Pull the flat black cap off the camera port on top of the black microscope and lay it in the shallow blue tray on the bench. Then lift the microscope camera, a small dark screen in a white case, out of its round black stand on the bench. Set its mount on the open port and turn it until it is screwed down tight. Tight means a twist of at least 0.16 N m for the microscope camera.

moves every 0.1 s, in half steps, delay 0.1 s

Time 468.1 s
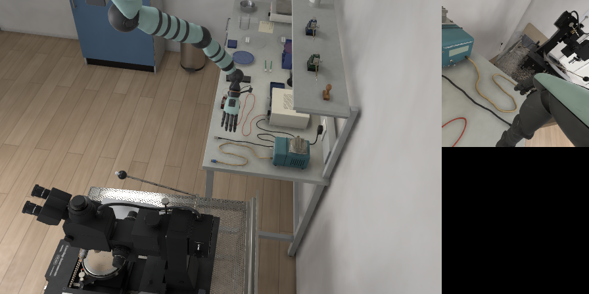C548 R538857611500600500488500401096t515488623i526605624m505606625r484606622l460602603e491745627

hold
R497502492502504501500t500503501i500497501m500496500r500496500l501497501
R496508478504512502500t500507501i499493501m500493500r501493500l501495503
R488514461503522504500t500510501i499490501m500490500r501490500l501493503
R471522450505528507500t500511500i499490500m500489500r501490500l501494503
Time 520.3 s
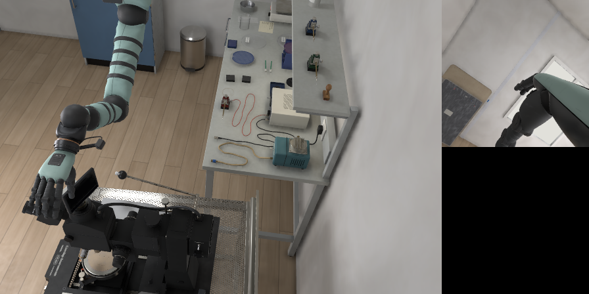C548 R402726394492586450486449415096t516490624i526606624m505606625r484606622l461600604e415746509

R422502566500512500500t499499499
R455500589500510500500t499498499
R494500597t499498499
R533502590500498500500t500496498
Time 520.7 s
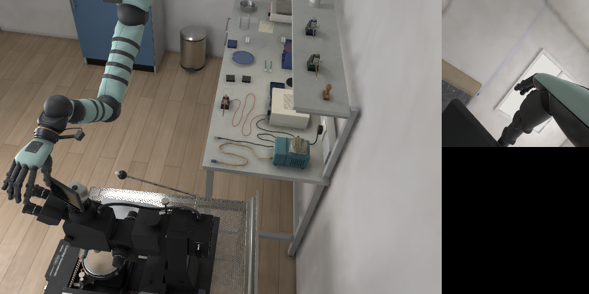C548 R388726410487586450479448417096t514490623i526606624m505606625r484606622l461600604e411756517

R558500572500494500500t500496499
R561500539503492499500
R547500513503492499500t501499500e509506504
R545500500502492501500e506502501
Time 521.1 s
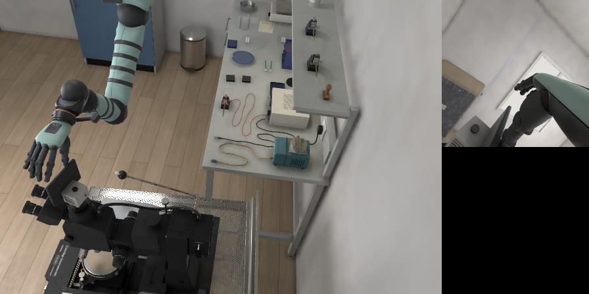C548 R398726422490586449483448416096t514486622i526606624m505606625r484606622l461600604e415762521

R542502501500494500500t502501500e509502500
R545500500501494498500t502502500
R536500496501494498500
R528500489500494500500t501501500
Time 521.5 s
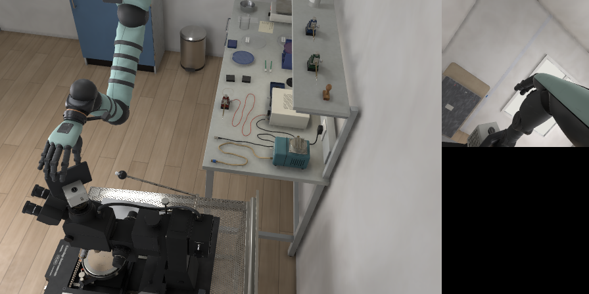C548 R407727423492586449487449415096t515487622i526606624m505606625r484606622l461600604e417763521

R519500485t501499499
R517494484498496499500t500497499e515492492
R517496484e531494491
R515504488500498500500e534494490
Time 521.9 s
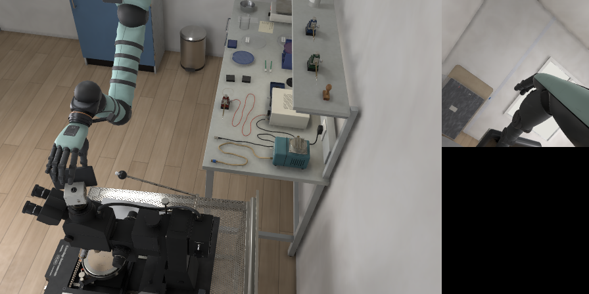C548 R412726420494586449490448415096t515484620i526606624m505606625r484606622l461600604e421761519

R513504488502498501500e520494492
R512502486e504496496
R512502486500498500500e502496496
R515500488e502498496
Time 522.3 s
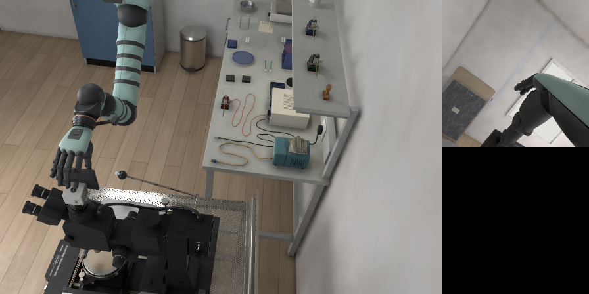C548 R415727417495586449491449415096t515483620i526606624m505606625r484606622l461600604e424760518

R515500474500496500500e497490492
R511500438
R497500411t499501500
R467500410497504501500
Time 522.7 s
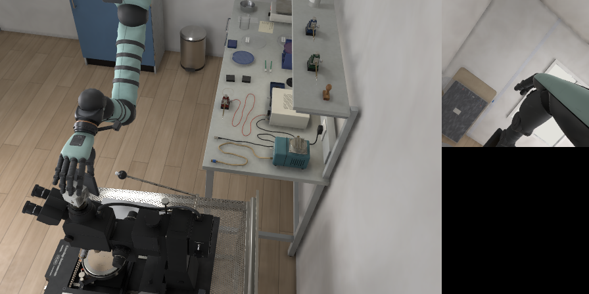C548 R418727407496586449493449414096t517482620i526606624m505606625r484606622l461600604e423754513

R433500428497508501500
R406500460498512499500
R396498493498516499500
R402500531499516502500t498500500
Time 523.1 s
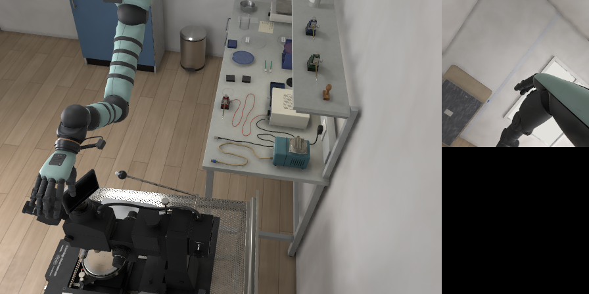C548 R402727394492586449487449415096t515484620i526606624m505606625r484606622l461600604e415746509

R421502563499514502500
R452502588500510500500
R487500597
R528500590500498500500
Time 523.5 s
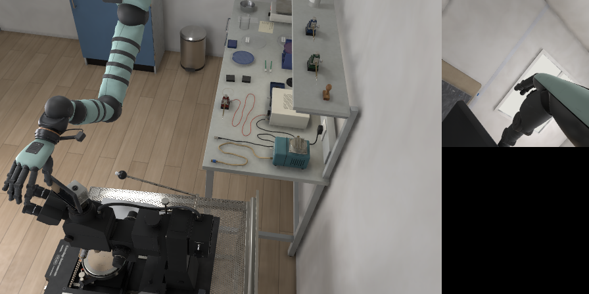C548 R388727409487585450479448417096t513486621i526606624m505606625r484606622l461600604e411756517

R553502573500494500500t501499500e534540526
R546502541503494499500e533520510
R529500513503494499500t502501501e513504502
R520496501t501502502e492500503
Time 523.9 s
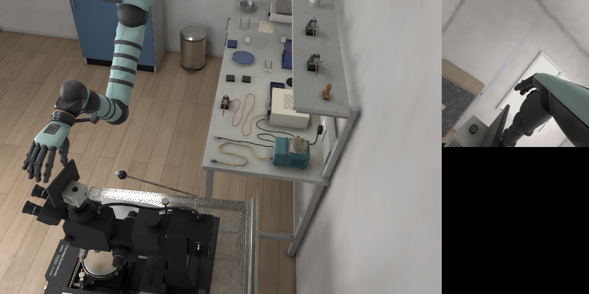C548 R396727422489585449482448416096t514485621i526606624m505606625r484606622l461600604e416762521

R521500502500496500500e484502505
R523502503t501503501e492502503
R525502504501496498500e504502500
R526500502t502501500e509500500
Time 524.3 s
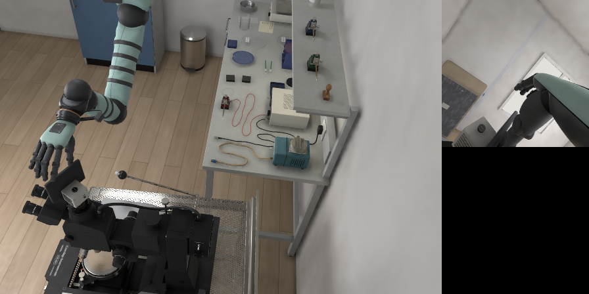C548 R401727423490586449484448416096t514488623i526606624m505606625r484606622l461600604e414763521

R528500498500496500500
R541502489500492500500
R552500481500490500500
R541498480500492500500e528494489
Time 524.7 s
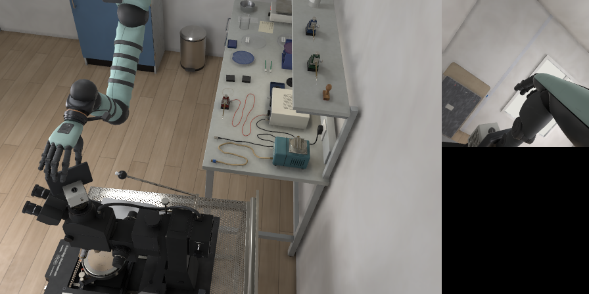C548 R409727422492586449488449415096t514487622i526606624m505606625r484606622l461600604e417762521

R528498480e528494489
R523500480498496499500t504503501e525492490
R514498480e522492491
R508500484t505504502
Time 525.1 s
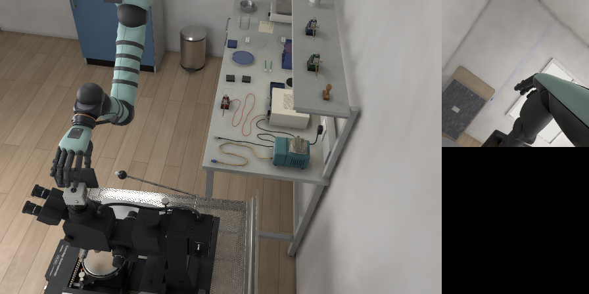C548 R415727418494586449492449414096t512485621i526606624m505606625r484606622l461600604e423761518

R505500485498500499500t507507503
Rt509510504
R499502493t509514505
Rt510516506
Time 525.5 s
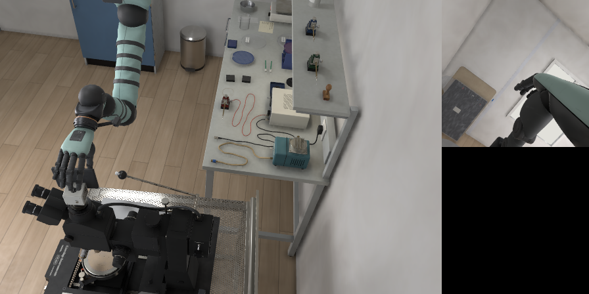C548 R416727416495586449493449414096t511479619i526606624m505606625r484606622l461600604e423760518

Rt510518506
R498500495t511520507
R499498502
R499494511t511520506
R499484529495502497500t510518506e490512511
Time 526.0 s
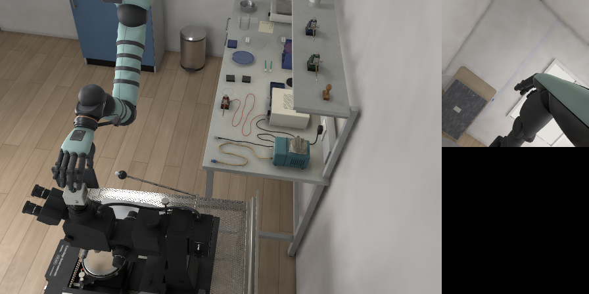C548 R417727418495586450493449414096t515483621i526606624m505606625r484606622l461600604e424760518

R498472548493504496500t507516504e483516516
R497464568492504498500
R505458583491502500500t496496499
R508462591491500500500t493489497
